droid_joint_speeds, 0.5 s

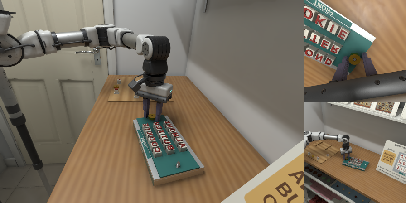R joints -28 96 90 102 85 89 59, 706 -202 41, 1 0 -100, -73 68 0, 34. Torso joints 628. Base. Camera 571 -640 329, 26 85 -45, 96 -26 5

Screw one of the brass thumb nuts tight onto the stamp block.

[0.00, 0.08, 0.06, 0.01, -0.06, -0.08, -2.18, 0.69, 0.000, 0.000, 0.000, 0.000]
